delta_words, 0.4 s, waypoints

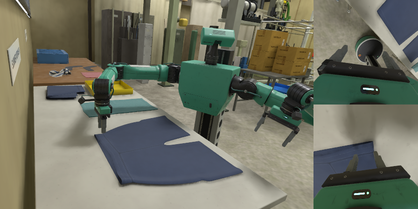R -227 459 929, 0 100 0, -48 0 87, 49. L 519 371 801, -25 96 12, -84 -28 46, 110. Base. Camera 513, 3 32 95, 100 -9 0

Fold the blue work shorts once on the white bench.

R right 0 tipaway 0 L left 147 down 48 away 2 tipaway 11 cw 1 tipleft 17 B500500500
